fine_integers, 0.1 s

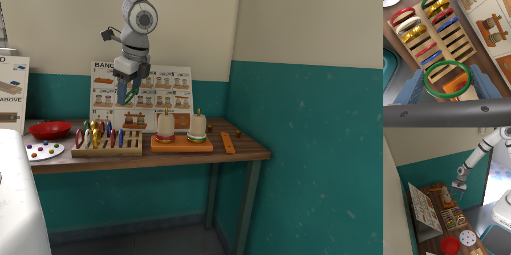R 433 292 187, 3 39 -92, 82 52 25, 67. Base. Camera 164 -290 302, 64 70 -32, 75 -66 7
43251,29160,18676,-13606,-25978,-5553,6710,0,0,0

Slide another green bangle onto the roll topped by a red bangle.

45409,28235,18673,-14289,-24143,-6783,6310,-24,2,0
